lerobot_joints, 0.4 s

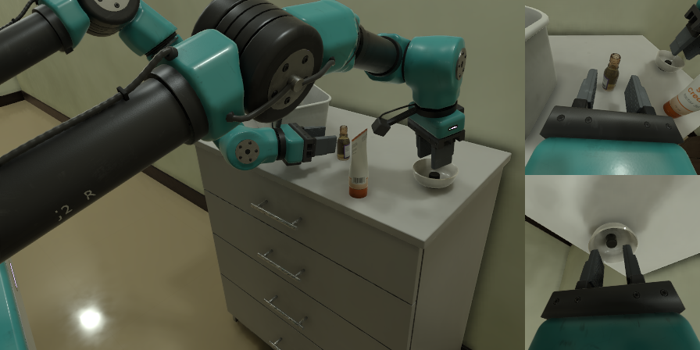R joints -8 74 43 -24 58 -142, 876 -150 70, 18 1 -98, 32 94 7, 33. L joints 4 65 93 159 56 -12, 792 65 59, 94 -30 -14, -30 -95 1, 45. Camera 229 -551 476, 46 72 -51, 81 -58 -9
{"right_j1.pos": -8.5, "right_j2.pos": 73.6, "right_j3.pos": 42.9, "right_j4.pos": -24.1, "right_j5.pos": 58.1, "right_j6.pos": -142.2, "right_grip.pos": 35, "left_j1.pos": 3.7, "left_j2.pos": 65.3, "left_j3.pos": 93.3, "left_j4.pos": 159.4, "left_j5.pos": 56.3, "left_j6.pos": -11.7, "left_grip.pos": 48}

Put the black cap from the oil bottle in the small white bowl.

{"right_j1.pos": -9.9, "right_j2.pos": 68.0, "right_j3.pos": 46.9, "right_j4.pos": -23.8, "right_j5.pos": 60.2, "right_j6.pos": -141.7, "right_grip.pos": 49, "left_j1.pos": 4.1, "left_j2.pos": 58.5, "left_j3.pos": 104.6, "left_j4.pos": 159.7, "left_j5.pos": 60.5, "left_j6.pos": -13.3, "left_grip.pos": 48}
